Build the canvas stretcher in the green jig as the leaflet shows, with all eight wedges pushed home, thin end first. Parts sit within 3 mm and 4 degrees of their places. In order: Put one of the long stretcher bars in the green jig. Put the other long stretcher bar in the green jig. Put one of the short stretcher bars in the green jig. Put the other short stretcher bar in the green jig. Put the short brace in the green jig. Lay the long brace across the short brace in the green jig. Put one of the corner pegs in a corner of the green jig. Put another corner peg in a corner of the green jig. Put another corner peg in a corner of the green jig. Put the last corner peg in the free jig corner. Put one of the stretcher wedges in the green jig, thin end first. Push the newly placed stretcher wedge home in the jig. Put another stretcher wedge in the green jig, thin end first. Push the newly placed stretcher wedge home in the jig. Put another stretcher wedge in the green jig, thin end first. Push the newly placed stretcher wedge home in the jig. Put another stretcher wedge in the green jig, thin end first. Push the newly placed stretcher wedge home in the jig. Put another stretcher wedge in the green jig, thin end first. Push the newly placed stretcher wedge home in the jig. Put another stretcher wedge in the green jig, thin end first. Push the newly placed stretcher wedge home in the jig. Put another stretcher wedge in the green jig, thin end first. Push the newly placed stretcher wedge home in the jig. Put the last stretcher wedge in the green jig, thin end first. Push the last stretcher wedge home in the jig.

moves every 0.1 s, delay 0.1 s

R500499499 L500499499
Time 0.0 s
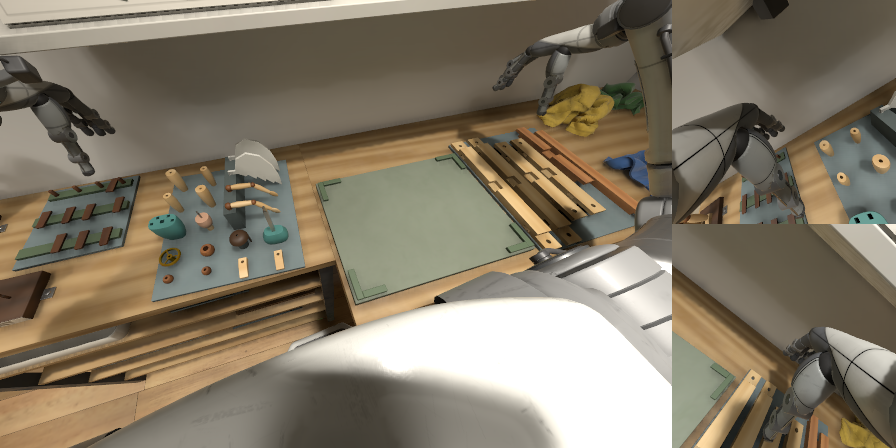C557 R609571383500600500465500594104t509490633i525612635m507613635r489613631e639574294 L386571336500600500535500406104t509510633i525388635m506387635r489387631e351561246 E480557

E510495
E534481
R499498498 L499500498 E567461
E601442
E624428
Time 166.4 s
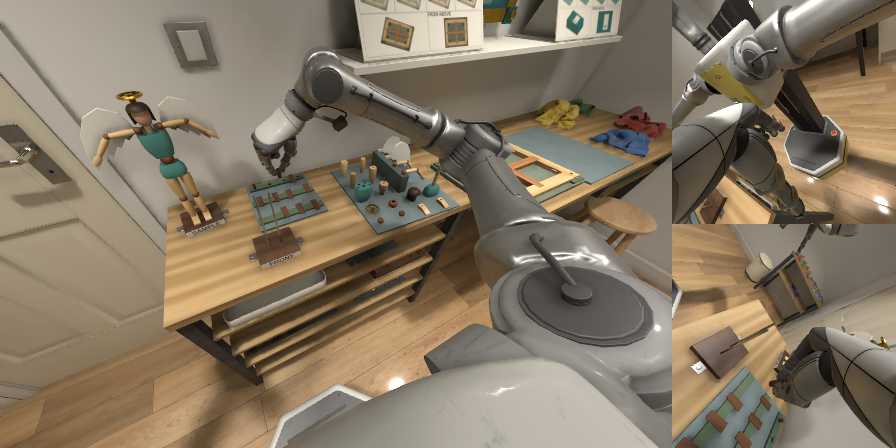C546 R464578368481593530418502442000t517538634i518559636m507548568r489546561e572560355 L392573244500600500405500532104t509510633i525388635m506387635r489387631e354547176 E474546

B497488489
B494474477
B491461466
B489450456
B486443449
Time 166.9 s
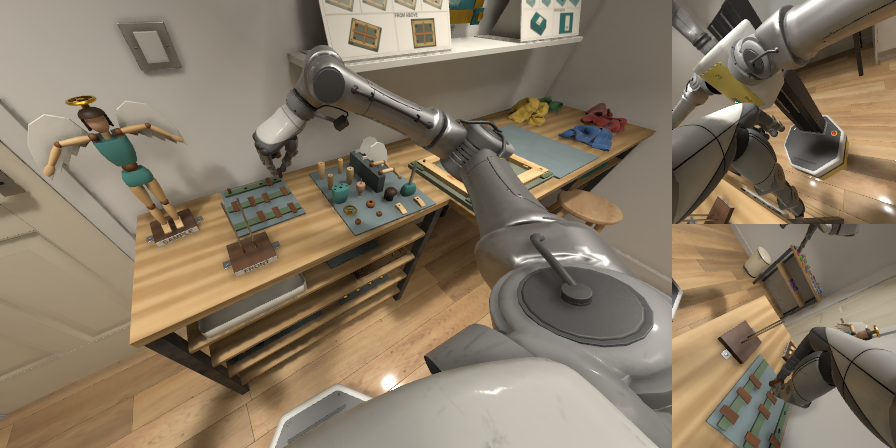C546 R465578368481593530418502442000t517538634i518559636m507548568r489546561e569560355 L393573244500600500405500532104t509510633i525388635m506387635r489387631e353546173 E474546

B485439445
B484439444
B485441446
B486447451
B489456460
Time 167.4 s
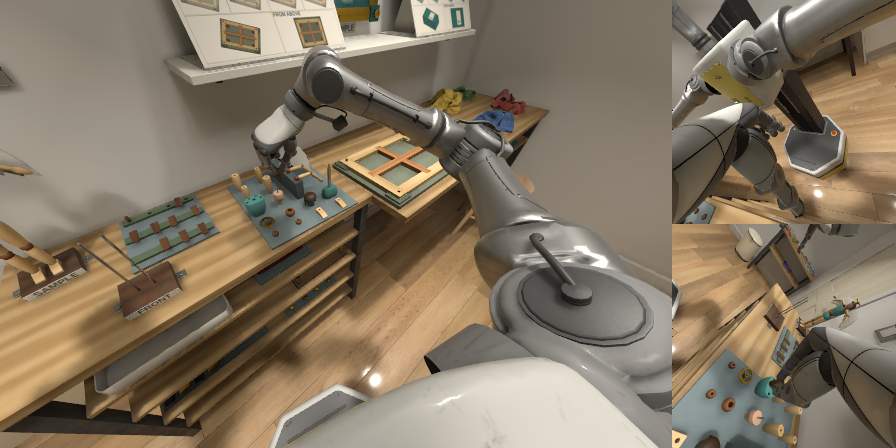C546 R464578368481593530418501442000t517538634i518559636m507548568r489546561e567560355 L392573244500600500405500532104t509510633i525388635m506387635r489387631e352547172 E474546

B492467470
B496480482
hold
hold
hold
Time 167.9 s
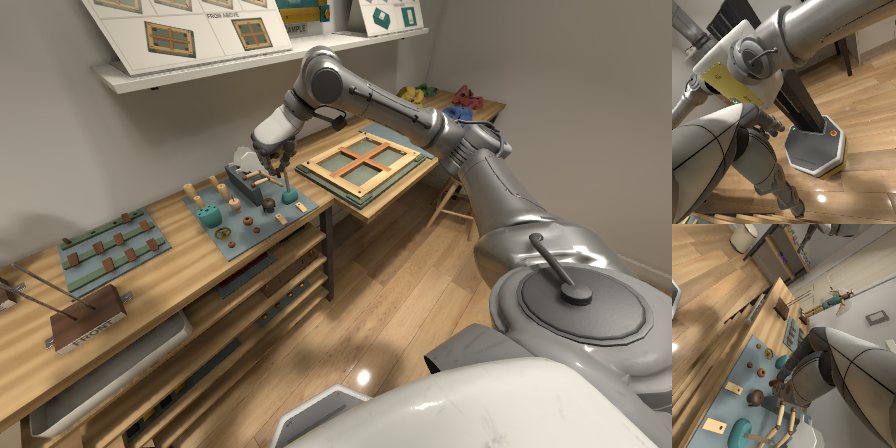C546 R463578368480593530418501442000t517538634i518559636m507548568r489546561e571560354 L391573244499600500405500532104t509510633i525388635m506387635r489387631e353547175 E474546

hold
hold
hold
hold
hold
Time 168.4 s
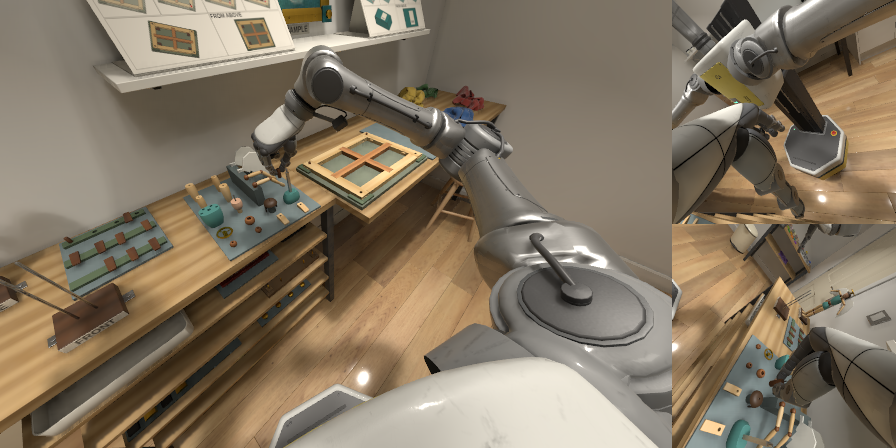C546 R464578368481593530418502442000t517538634i518559636m507548568r489546561e572560355 L392573244500600500405500532104t509510633i525388635m506387635r489387631e354547175 E474546

R510499504
R522499510500499500500
R535499517500498500500
R545499522500497500500
R553499526500496499500
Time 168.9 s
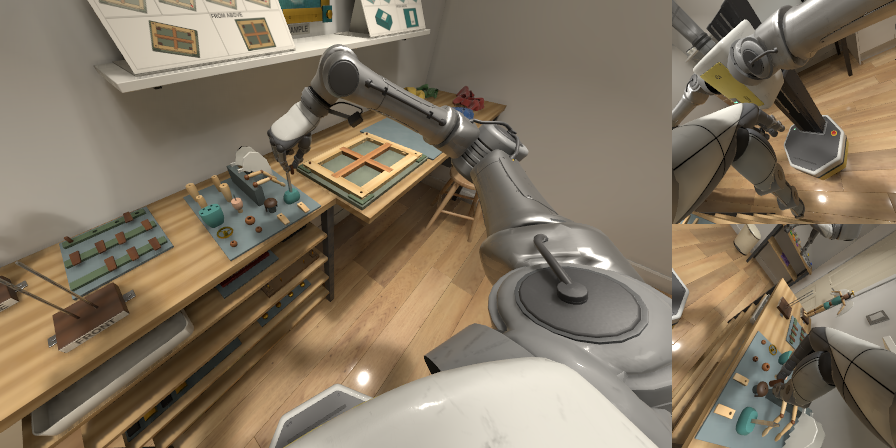C546 R474578373480593530419502441000t517538634i518559636m507548568r489546561e579560353 L392573244500600500405500532104t509510633i525388635m506387635r489387631e354547176 E474546

R558499529499496499500
R560500530499496499500
R561500531500496499500
R560500530500496498500e521492489
R558503529500496498500e518491490
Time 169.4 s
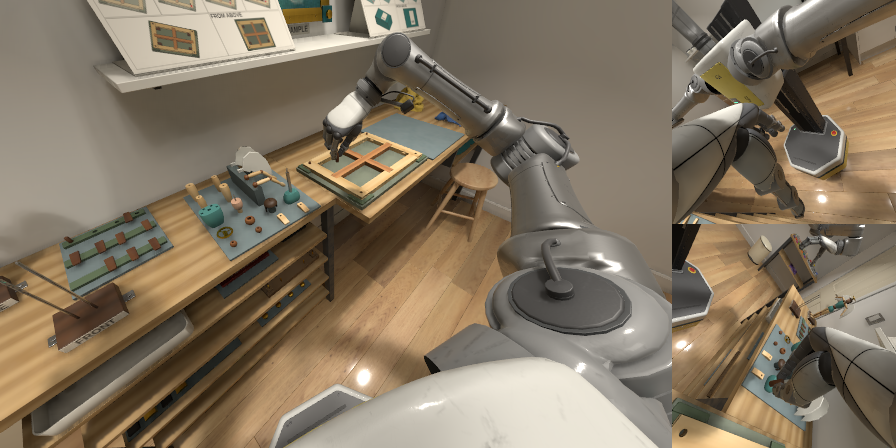C546 R504578389478594528424502435000t517538634i518559636m507548568r489546561e596558346 L392573244500600500405500532104t509510633i525388635m506387635r489387631e354547176 E474546

R548520524500496498500e514502491
R534538517500496498500
R519550509500496498500
R507552503500496499500
R501546500500497499500
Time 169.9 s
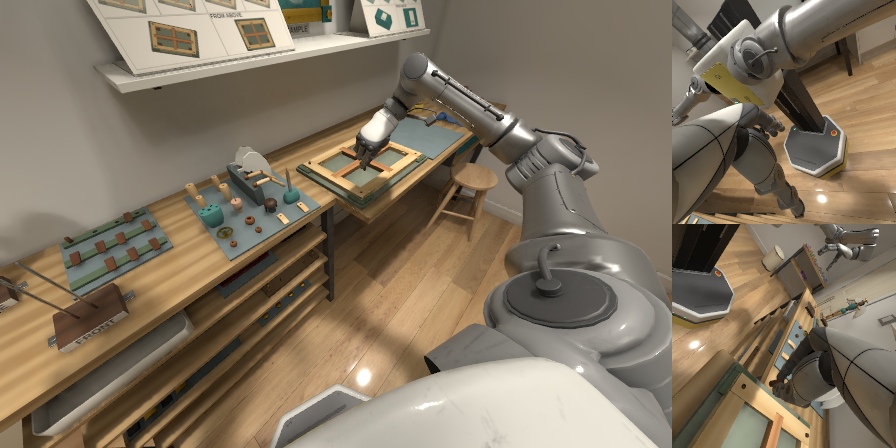C546 R522594398478594526429503429000t517538634i518559636m507548568r489546561e603561341 L392573244500600500405500532104t509510633i525388635m506387635r489387631e354547175 E474546

R500537499500498499500
R500527498
R500519498
R500509499501499500500
hold
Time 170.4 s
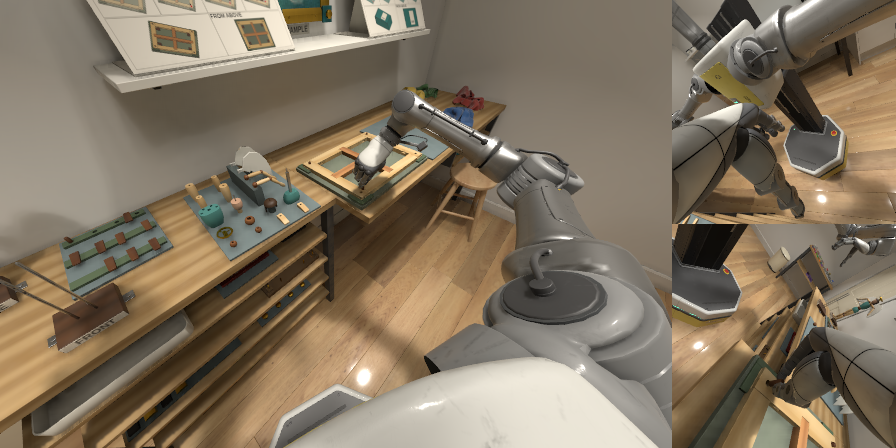C546 R522610398478594525431503427000t517538634i518559636m507548568r489546561e602570340 L392573244500600500405500532104t509510633i525388635m506387635r489387631e354547176 E474546

hold
hold
R500500499499500501500
R500501499499500503500
R500502499499500504500
R500501499499500504500
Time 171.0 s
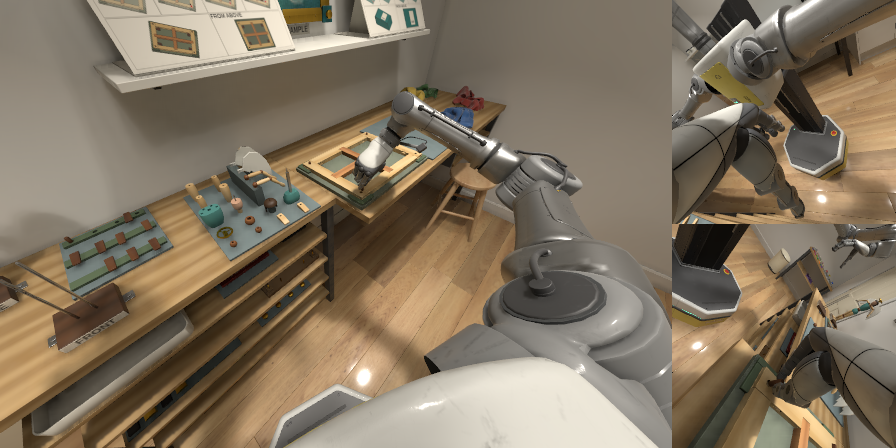C546 R522611398476594524432502427000t517538634i518559636m507548568r489546561e602571340 L392573244500600500405500532104t509510633i525388635m506387635r489387631e354547176 E474546

hold
hold
hold
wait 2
R500500498
hold
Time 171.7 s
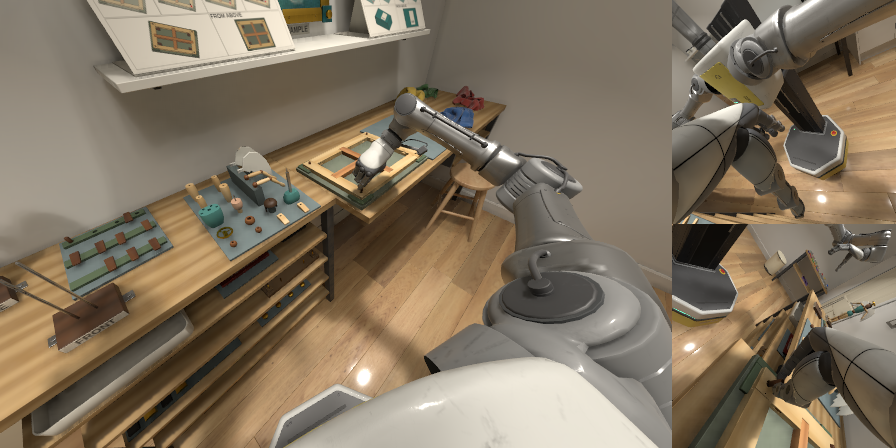C546 R521611398473593523432499427000t517538634i518559636m507548568r489546561e603572339 L392573244500600500405500532104t509510633i525388635m506387635r489387631e354547176 E474546

R500499499
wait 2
R500500499
R500501499
R500503499
R501504499
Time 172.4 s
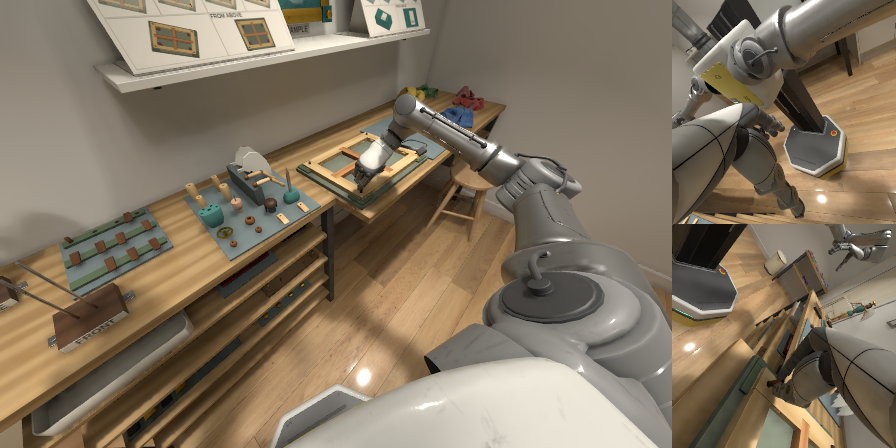C546 R521612398473593523432499427000t517538634i518559636m507548568r489546561e602572339 L392573244500600500405500532104t509510633i525388635m506387635r489387631e354547176 E474546

R501504499
R501503499e500499500
R500502499
R500502499
hold
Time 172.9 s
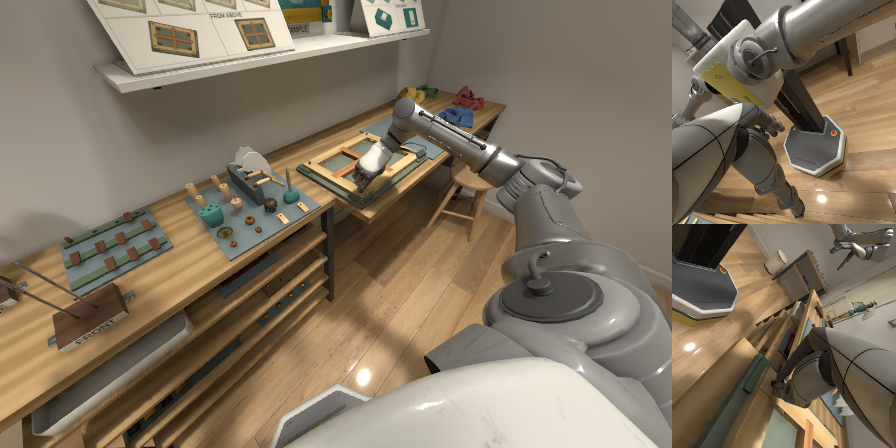C546 R521614398473593523432499427000t517538634i518559636m507548568r489546561e603572339 L392573244500600500405500532104t509510633i525388635m506387635r489387631e354547176 E474546

hold
hold
Rt502505499i501494498
Rt500499500i500499500
Ri500501500
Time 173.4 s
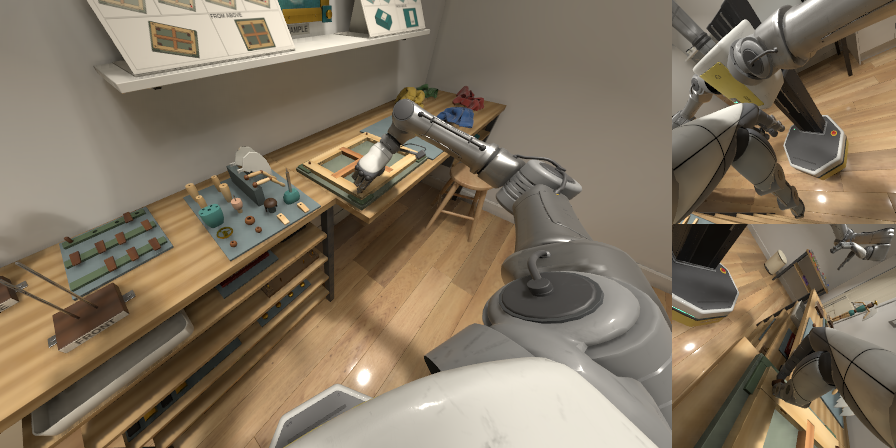C546 R521615398473593523432499427000t516538634i518559636m507548568r489546561e603573339 L392573244500600500405500532104t509510633i525388635m506387635r489387631e354547176 E474546

hold
Rt500500499i500501500
Rt500499500i500501500
Rt499495500i499505500m500500501r500500501
Ri499507499m500498504r500498505
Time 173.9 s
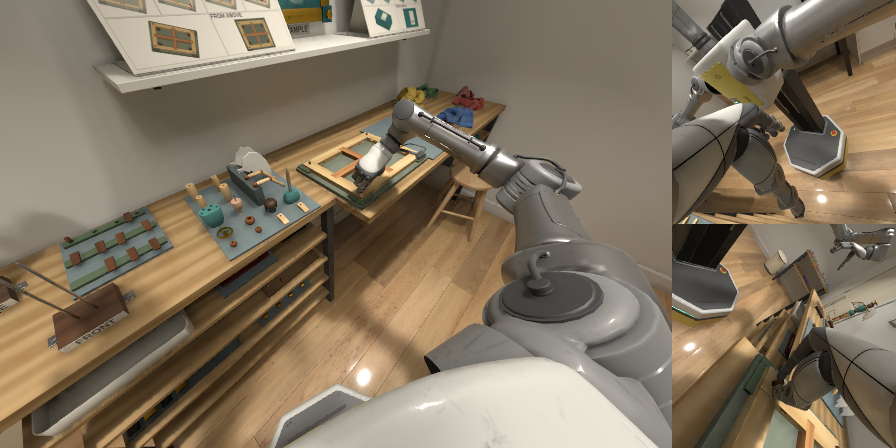C546 R521615398473593523432499427003t516536634i518561636m507548568r489546561e603573339 L392573244500600500405500532104t509510633i525388635m506387635r489387631e354547176 E474546

Rt500498500i499505499m500499507r500499506
Rt500501500m500500505r500499506
R501497499t500502500m500500503r500499505
R501493499m500500502r500499504
R500490500m500500502
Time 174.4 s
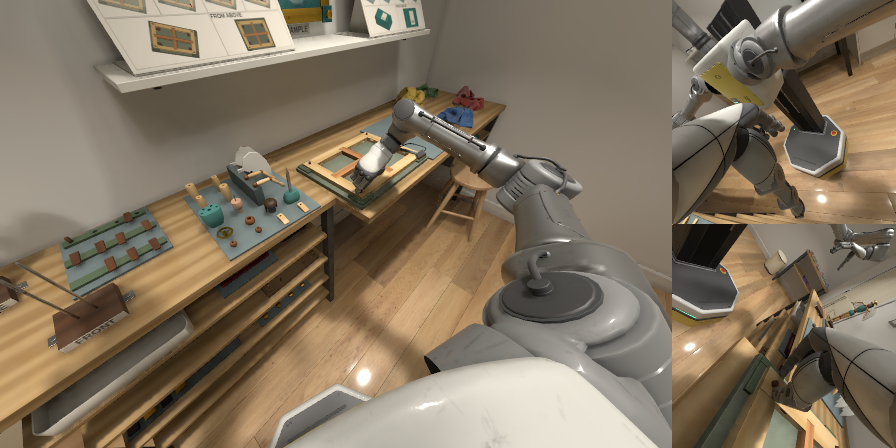C546 R521614397473593523432499427007t516533634i517567635m507546575r489544569e603573339 L392573244500600500405500532104t509510633i525388635m506387635r489387631e354547176 E474546

R500490500m500500502
R500492499m500500502
Rm500500502
Rm500500502
Rm500501502
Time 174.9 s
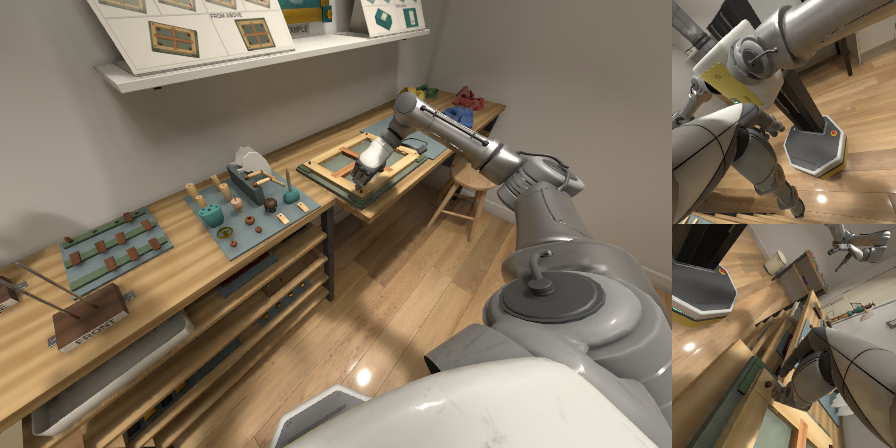C546 R521611398473593523432499427007t516534634i517567635m507546579r489543571e603571339 L392573244500600500405500532104t509510633i525388635m506387635r489387631e354547176 E474546

hold
R499494497500501500500
R496487494
R491477489501502500500
R485469483501503500500
R480462478500503500500
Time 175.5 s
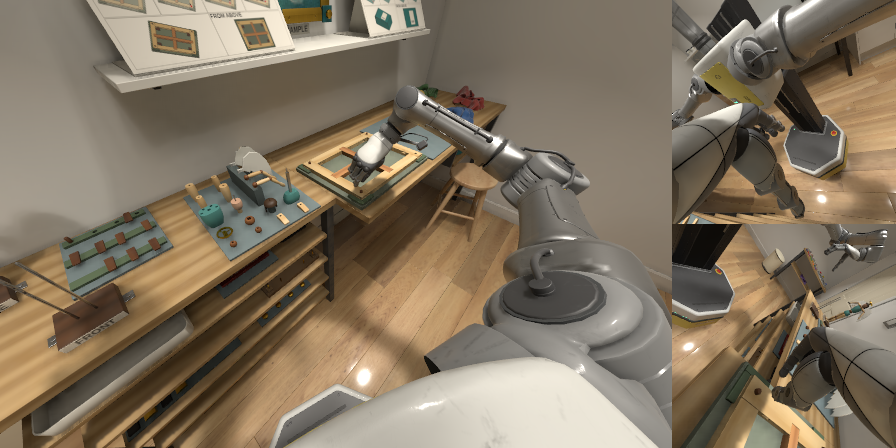C546 R518604395474593525430499429007t516534634i517567635m507547580r489543571e604569339 L392573244500600500405500532104t509510633i525388635m506387635r489387631e354547175 E474546

R477458474500503500500
R478457475500504501500e500480503
R480461477500504501500
R484468481500503501500
R486474484500502501500
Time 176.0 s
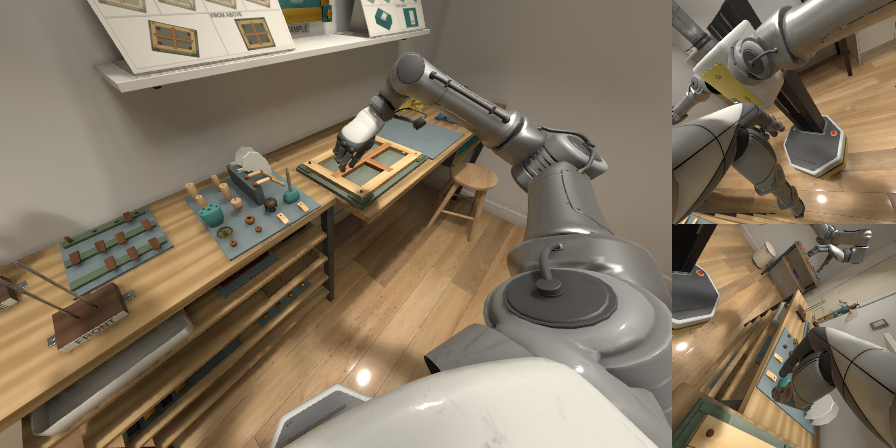C546 R507583383476593527425500433007t516534634i517567635m507547580r489543571e604560340 L392573244500600500405500532104t509510633i525388635m506387635r489387631e354547176 E474546

R491483489
R496492495499501500500
hold
hold
hold
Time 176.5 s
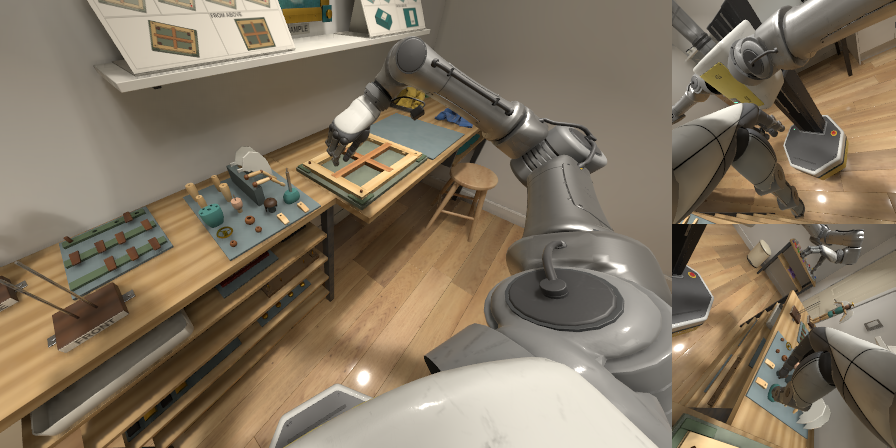C546 R504578379476593527424499435007t516534634i517567635m507547580r489543571e603557341 L392573244500600500405500532104t509510633i525388635m506387635r489387631e354547176 E474546

hold
hold
B501507507
B504519518
B506534531
B508546543
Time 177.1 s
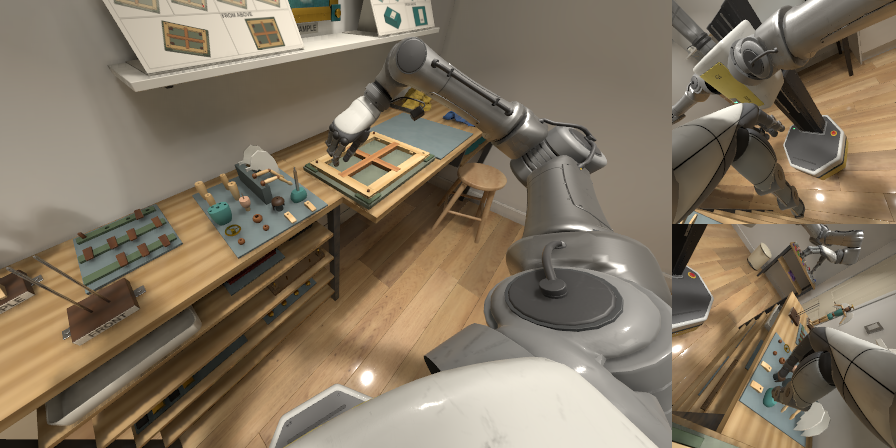C546 R503578379475593527424498435007t516534634i517567635m507547580r489543571e604557340 L391572244499600500405499532104t509510633i525388635m506387635r489387631e353546177 E474546

B508555552
B509560557
B509562559
B509561559
B508556554
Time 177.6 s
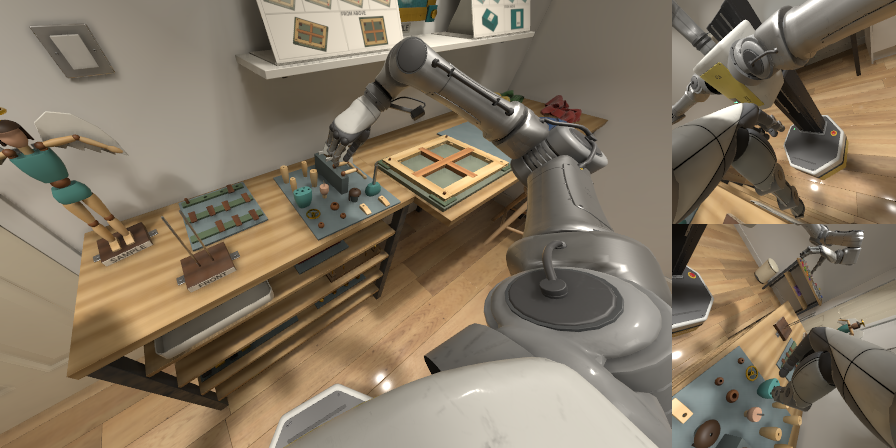C546 R504578379476593527424499435007t516534634i517567635m507547580r489543571e609557340 L392573244500600500405500532104t509510633i525388635m506387635r489387631e356546180 E474546

B508549546
B506538536
B504524524
B502510511
hold
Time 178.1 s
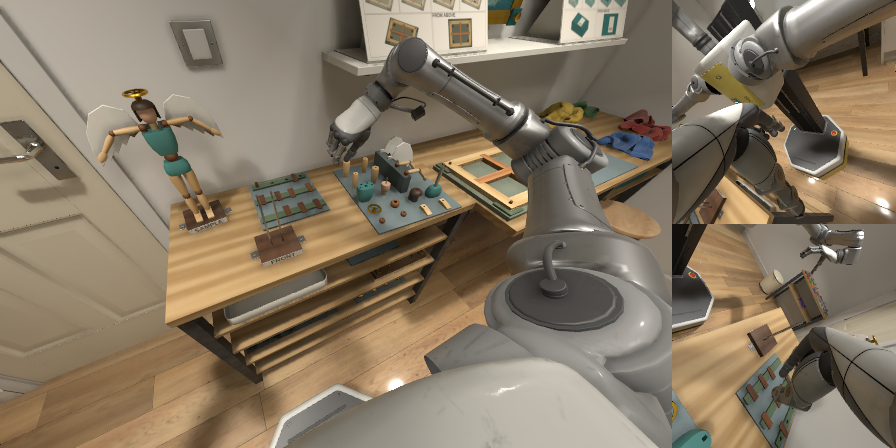C546 R505577380477593527424500435007t516534634i517567635m507547580r489543571e606557342 L393573244500600500405500532104t509510633i525388635m506387635r489387631e356546177 E474546

hold
hold
hold
hold
hold
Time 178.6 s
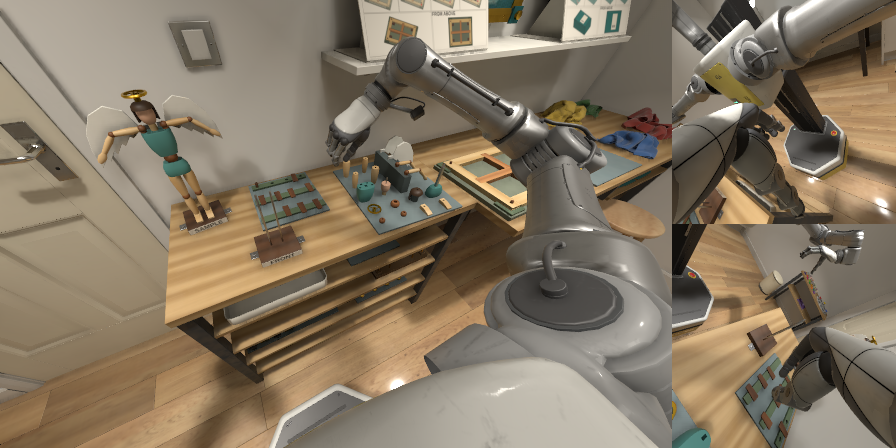C546 R504578379476593527424499435007t516534634i517567635m507547580r489543571e603557341 L392573244500600500405500532104t509510633i525388635m506387635r489387631e354547176 E474546

hold
R494499493
R485499486500501500500
R475499478500503500500
R468499472501503500500
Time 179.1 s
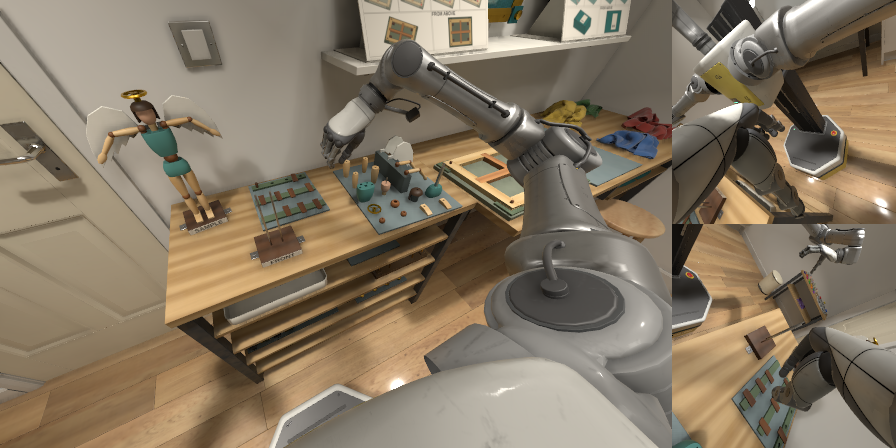C546 R500578376477593527423499436007t516534634i517567635m507547580r489543571e602557342 L392573244500600500405500532104t509510633i525388635m506387635r489387631e354547176 E474546

R460501468501504500500
R455507470500504501500
R455519488500504501500
R460532508500505501500
R466540524500505501500
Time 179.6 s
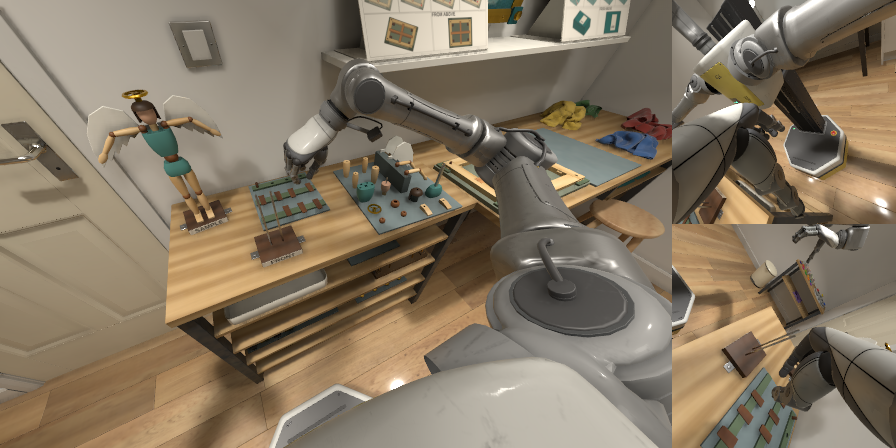C546 R478583365479593529419500442007t516534634i517567635m507547580r489543571e590561349 L392573244500600500405500532104t509510633i525388635m506387635r489387631e354546176 E474546

R470543531501504501500
R470541534501504501500
R467536536501504501500
R462526538501504501500
R459516540502504500500
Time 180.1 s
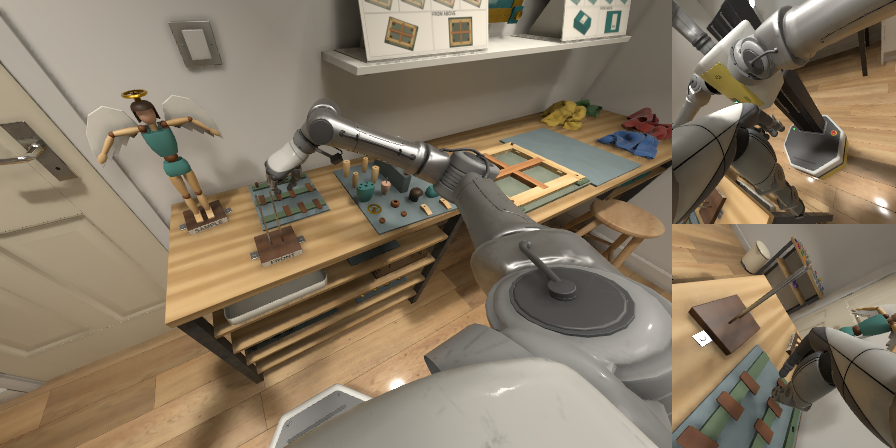C546 R461604382481593530415499448007t516534634i517567635m507547580r489543571e572574352 L392573244500600500405500532104t509510633i525388635m506387635r489387631e354546176 E474546

R456509540502505500500
R456505539502505500500e443493505
R460504536502504501500e445490503
R466503533502503501500
R472505527501503501500
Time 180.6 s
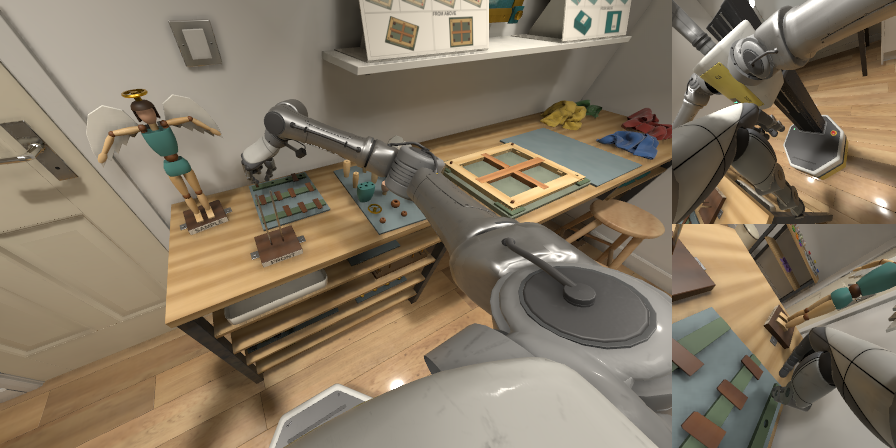C546 R438608401483593532411500454007t516534634i517567635m507547580r489543571e545572355 L392573244500600500405500532104t509510633i525388635m506387635r489387631e355546175 E474546

R478506521501503500500
R487509514
R495510507
R500507503
hold
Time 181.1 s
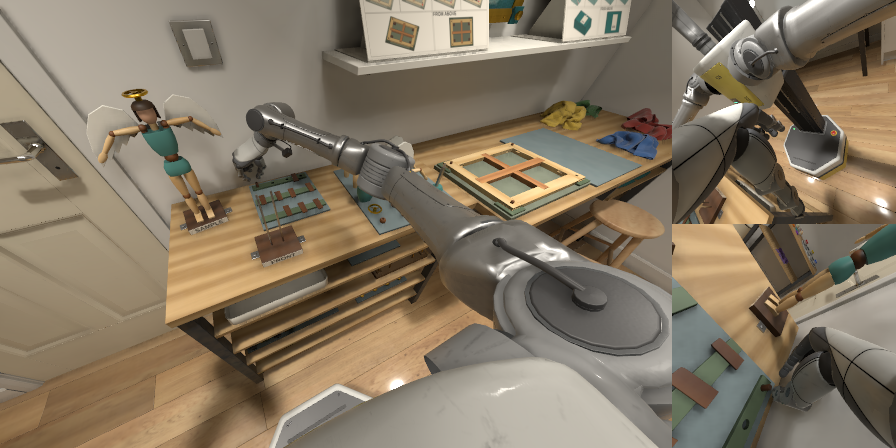C546 R430612409485593533410501456007t516534634i517567635m507547580r489543571e528570353 L392573244500600500405500532104t509510633i525388635m506387635r489387631e355546175 E474546

hold
hold
R503502501
R504506502
R503510501500500501500
R502511500
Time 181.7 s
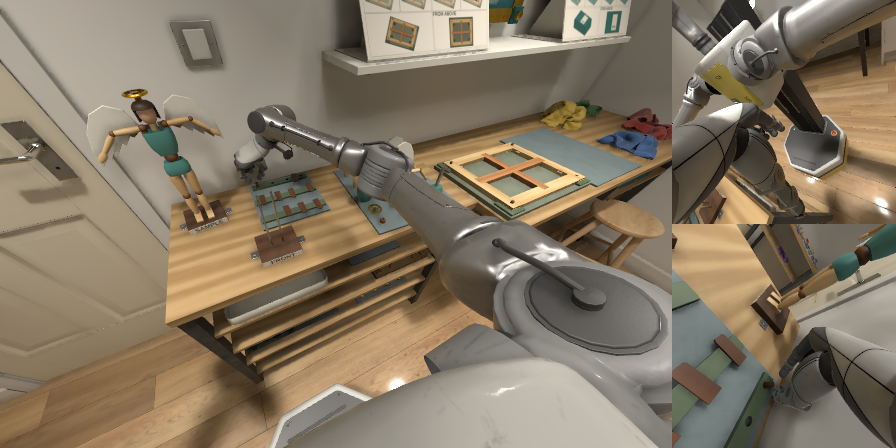C546 R430614410484593534410501456007t516534634i517567635m507547580r489543571e528571353 L392573244500600500405500532104t509510633i525388635m506387635r489387631e355546176 E474546

R501510499
R501507499
R501504499
hold
hold
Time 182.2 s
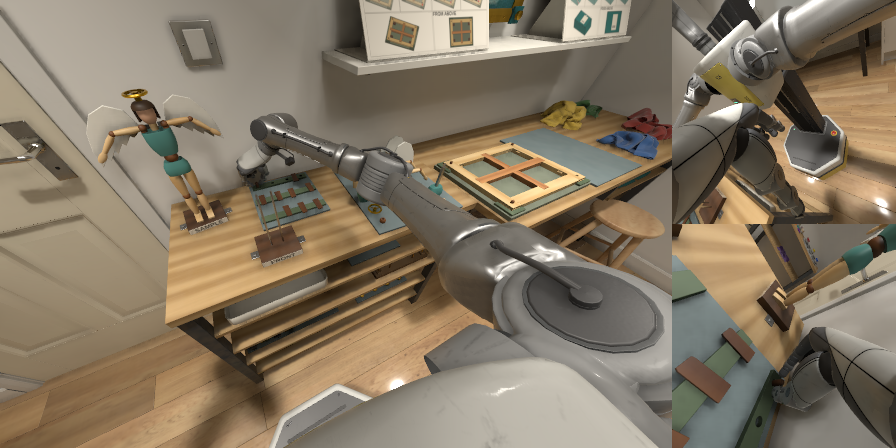C546 R430619410484593534410500456007t516534634i517567635m507547580r489543571e528574352 L392573244500600500405500532104t509510633i525388635m506387635r489387631e355546175 E474546

hold
Rt501503500i500498500
Rt501505500i500497500
Ri500497500
Rt501504500i500496500
Rt501504500
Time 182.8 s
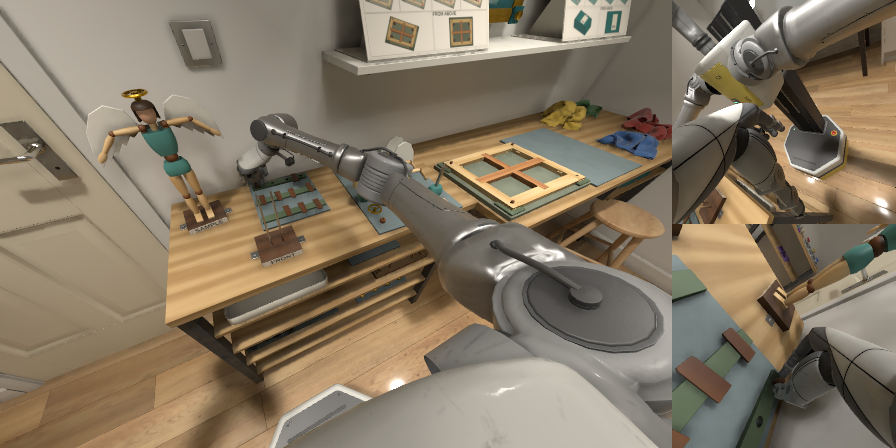C546 R430619410484593534410500456001t517538634i517564635m507547580r489543571e528574352 L392573244500600500405500532104t509510633i525388635m506387635r489387631e355546175 E474546

Ri500496500
Rt500503499i500497499
Rt500507497i501493497m500500497r500500498
Rt501509497i502491497r500500497
Rt500509497m500500496r500500497
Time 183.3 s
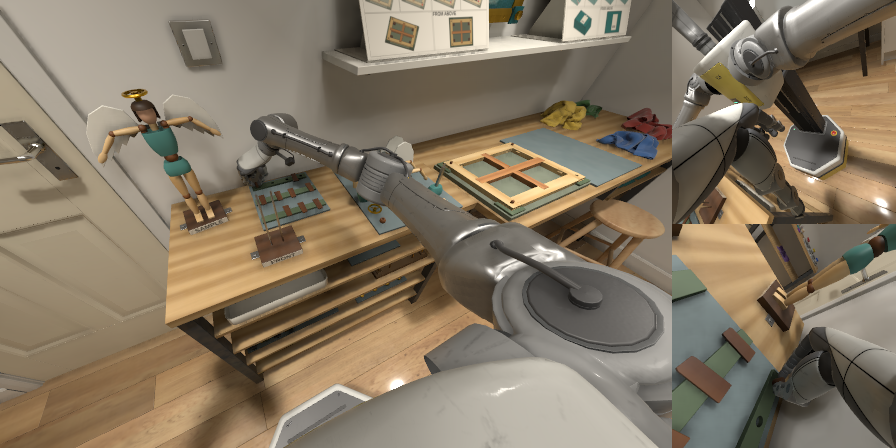C546 R430619410484593534410500456000t517540634i517562635m507547578r489543570e528574352 L392573244500600500405500532104t509510633i525388635m506387635r489387631e355546175 E474546

Rt500509497m500500497r500500497
Rt501509497m500500497r500500497
Rt501509497m500500497r500500497
hold
Rt501508498i501491497m500500497r500501497
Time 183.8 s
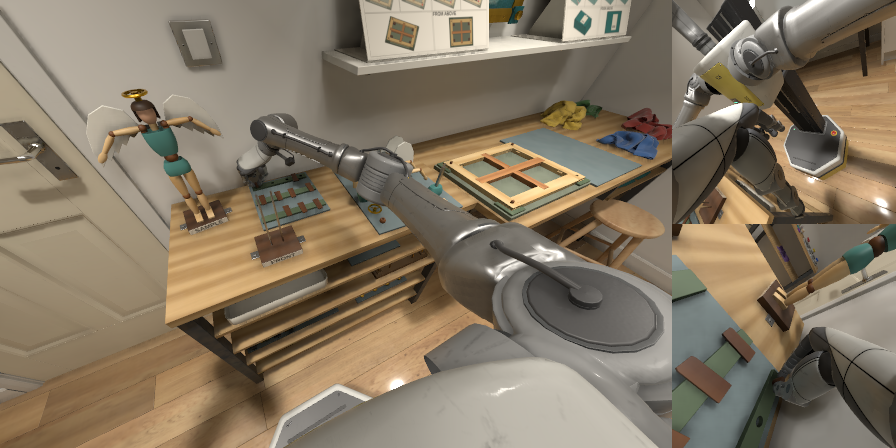C546 R430619410484593534410500456000t517541634i518562635m507547573r489544565e528574352 L392573244500600500405500532104t509510633i525388635m506387635r489387631e355546175 E474546

R502498499
R502496499t501509497m500500497r500501498
R501493499
R501489499t501509497m500501498r500501498
R502484498
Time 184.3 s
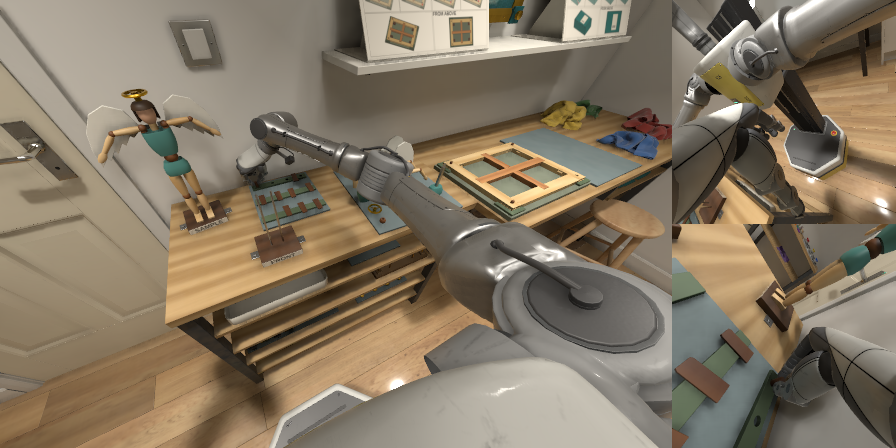C546 R430617410484593534410500456000t517541634i518562635m507548569r489545562e528574353 L392573244500600500405500532104t509510633i525388635m506387635r489387631e354546175 E474546

R504479496
R513479489500497500500
R527483478499494500500
R540488468499491500500e550505505
R549492461499489500500e559506502
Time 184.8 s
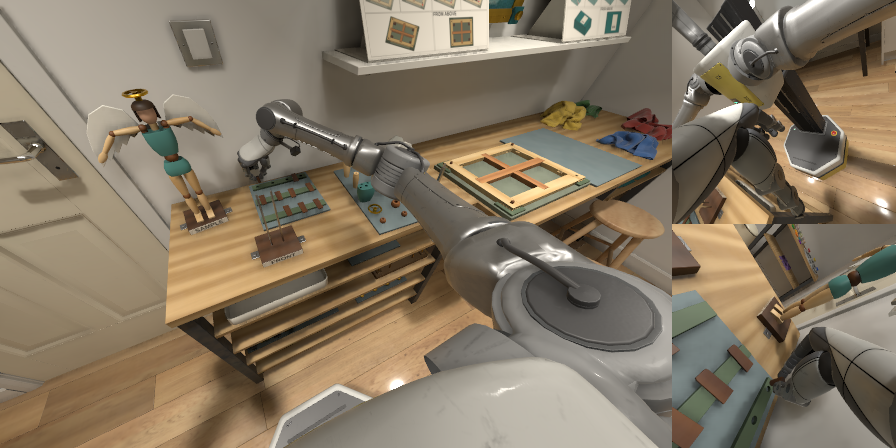C546 R437608404482593533413500452000t517541634i518562635m507549569r489546560e537572355 L392573244500600500405500532104t509510633i525388635m506387635r489387631e355546175 E474546

R552493457498488500500e559506498
R552493456497487500500e556503495
R549487457497487500500e549499494
R545476459497487500500e542492494
R541466461498487500500e535485495
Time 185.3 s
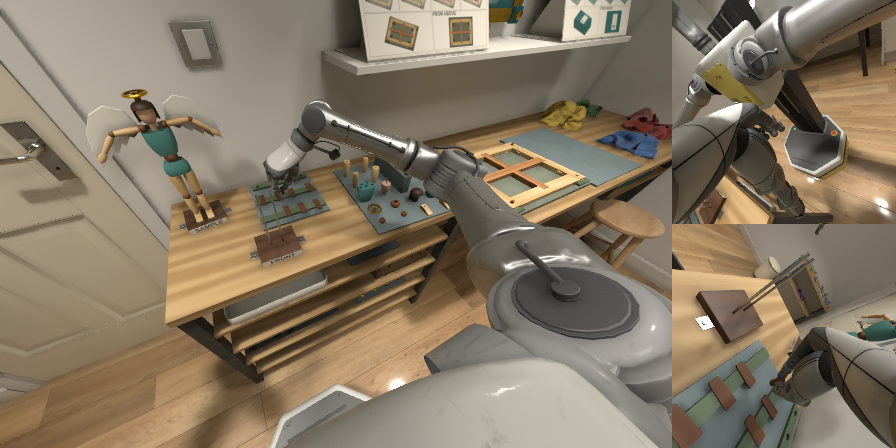C546 R462603382475593527425499434000t517541634i518562635m507549569r489546560e567573354 L392572244500600500405500532104t509510633i525388635m506387635r489387631e354547175 E474546

R536459463498487500500
R531459466497488499500
R526462471497489499500
R521468477498491499500
R518474481499493500500
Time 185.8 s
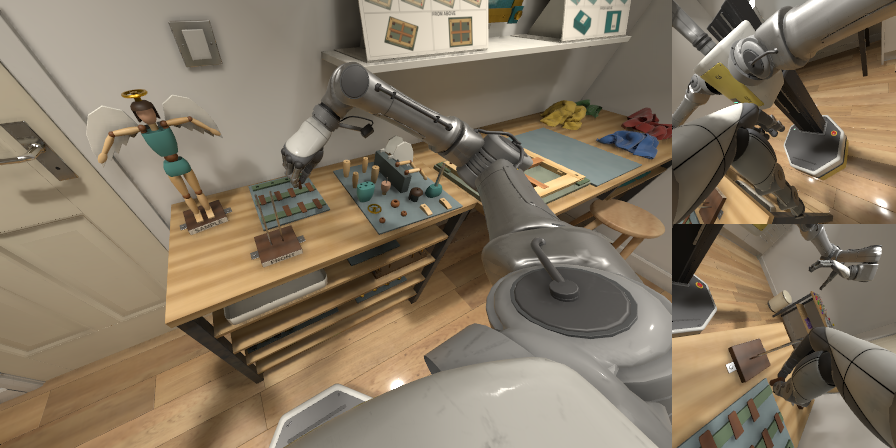C546 R478583365470594519440498420000t517541634i518562635m507549569r489546560e582564351 L392572244500600500405500532104t509510633i525388635m506387635r489387631e354546176 E474546

R512482486499495500500
R507491493
hold
hold
hold
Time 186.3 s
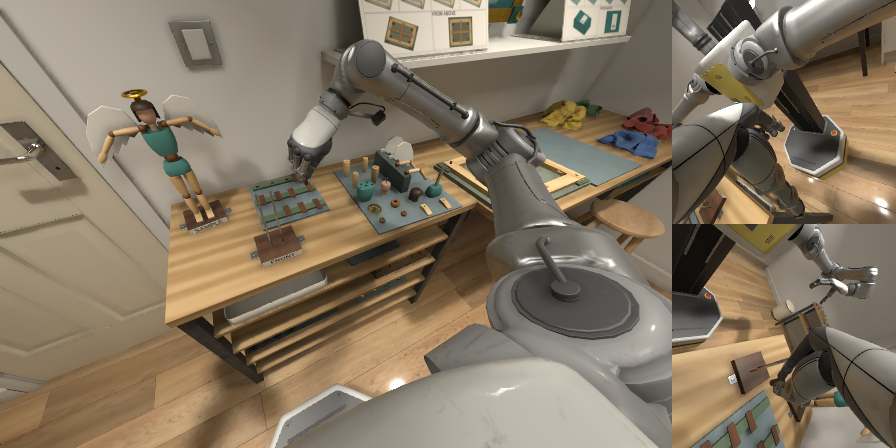C546 R482577360470594517444497417000t517541634i518562635m507549569r489546560e586561350 L392572244500600500405500532104t509510633i525388635m506387635r489387631e354546176 E474546

B500499500
B499494500
B497488500
B496481500
B494475500
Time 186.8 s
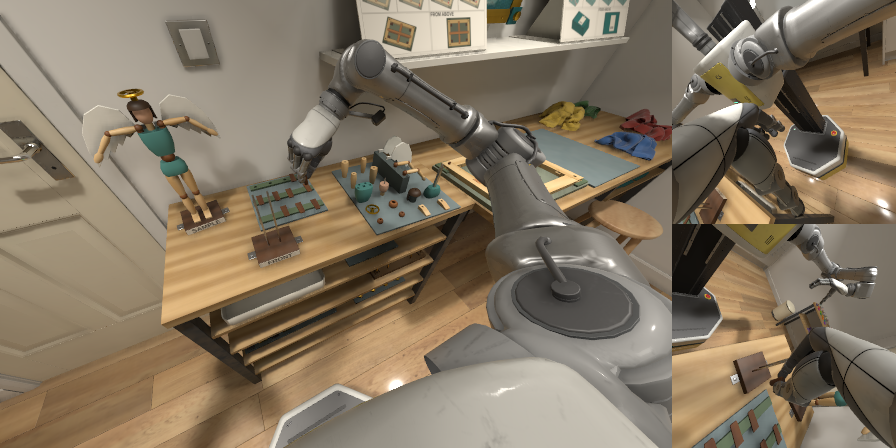C546 R482577360470594517444497417000t517541634i518562635m507549569r489546560e585561350 L392573244500600500405500532104t509510633i525388635m506387635r489387631e354546176 E474546

B493468500
B491463500
B490457500
B489452500
B489447500
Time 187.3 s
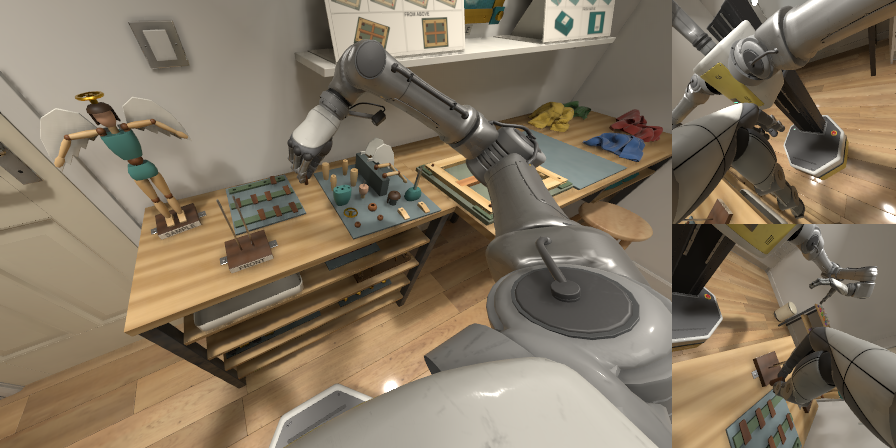C546 R482577360470594517444497417000t517541634i518562635m507549569r489546560e584561350 L392573244500600500405500532104t509510633i525388635m506387635r489387631e352546175 E474546

B488443500
R501500500 B486438500
B485435500
B484432500
B484430500
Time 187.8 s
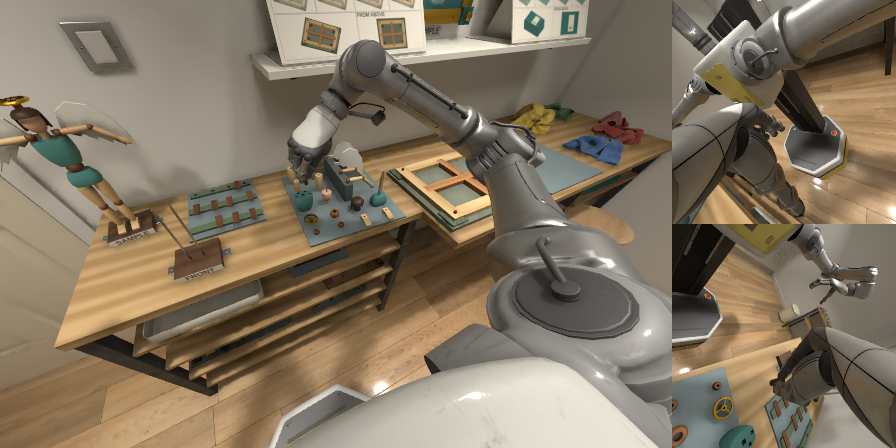C546 R482577360470594517444497417000t517541634i518562635m507549569r489546560e582561350 L392572244500600500405500532104t509510633i525388635m506387635r489387631e351546175 E474546

B484428500
B484426500
B483425500
B483425500
B484427500
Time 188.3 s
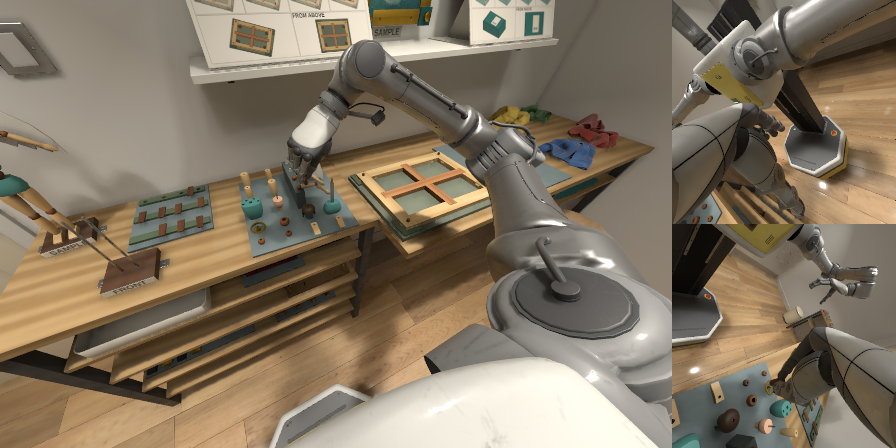C546 R482578360470594517444497417000t517541634i518562635m507549569r489546560e582561349 L392572244500600500405500532104t509510633i525388635m506387635r489387631e350546175 E474546

B484428500
B484429500
B484431500
B485435499
B486438499
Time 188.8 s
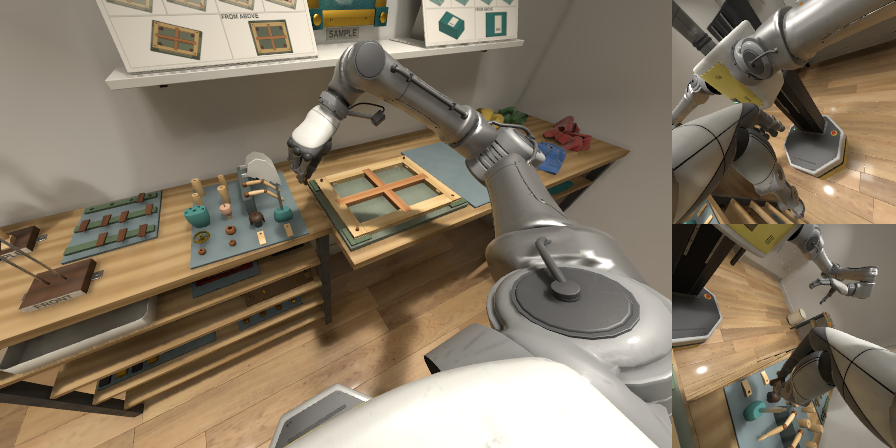C546 R482578360470594517444497417000t517541634i518562635m507549569r489546560e582561349 L392572244500600500405500532104t509510633i525388635m506387635r489387631e350546175 E474546

B487442500
B488446501
B489451500
B490456500
B492461500
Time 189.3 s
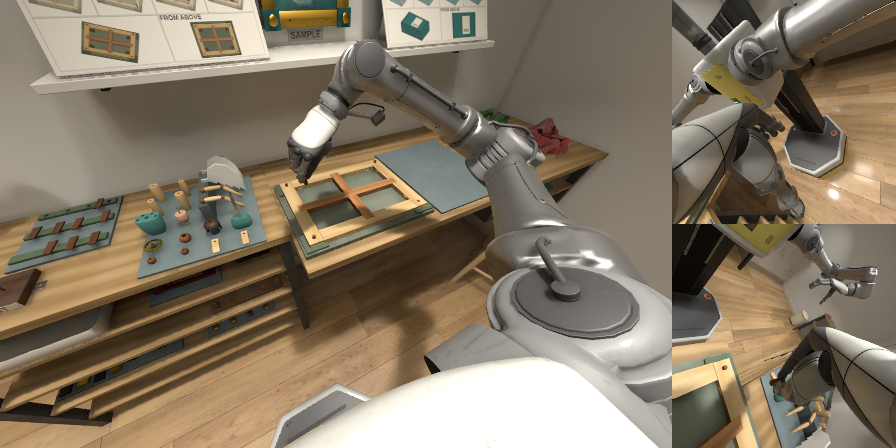C546 R482578360470594517444497417000t517541634i518562635m507549569r489546560e583561350 L392572244500600500405500532104t509510633i525388635m506387635r489387631e351546175 E474546

B493467500
B494474500
B495480500
B497486500
B499493500
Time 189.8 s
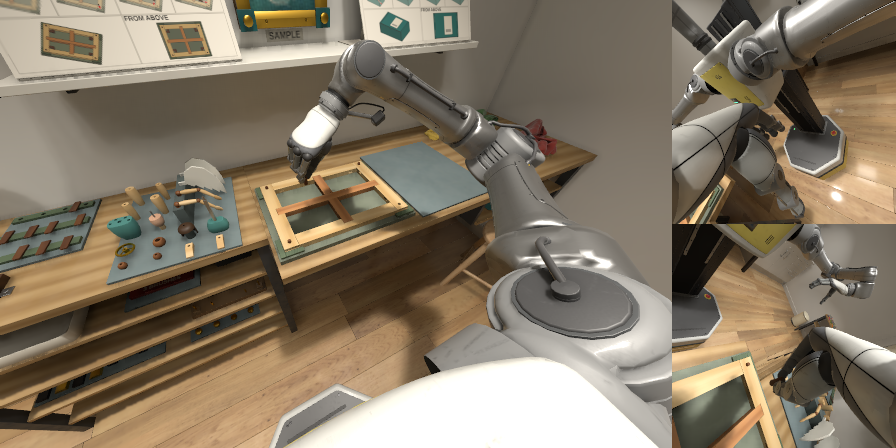C546 R482578360469594517444497417000t517541634i518562635m507549569r489546560e584561350 L392572244500600500405500532104t509510633i525388635m506387635r489387631e353546175 E474546

hold
hold
hold
hold
hold
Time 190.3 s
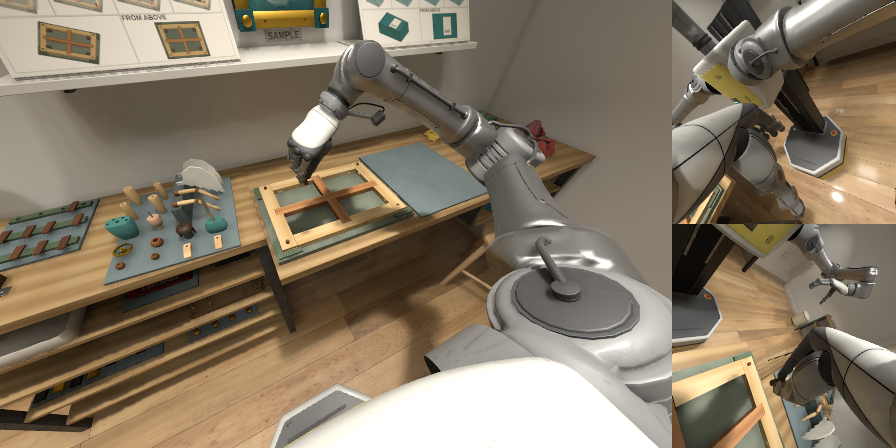C546 R482577360470594517444497417000t517541634i518562635m507549569r489546560e586561350 L392573244500600500405500532104t509510633i525388635m506387635r489387631e354546176 E474546

hold
hold
R502499500
R510499501500498500500
R521499504500497500500
R534500508499495500500
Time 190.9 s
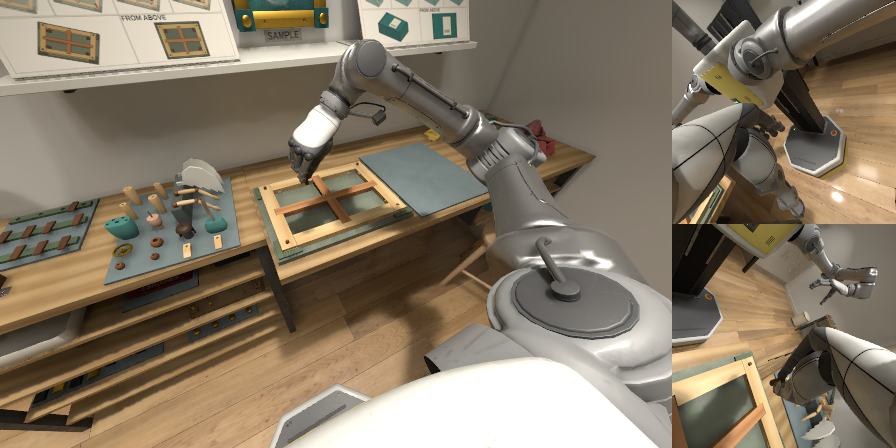C546 R483577361469594517445497416000t517541634i518562635m507549569r489546560e587561350 L392573244500600500405500532104t509510633i525388635m506387635r489387631e354546176 E474546

R544499511499493500500
R552500513499491499500
R558500514499490499500
R561501515499490499500e527493484
R562503516499490499500e525492484
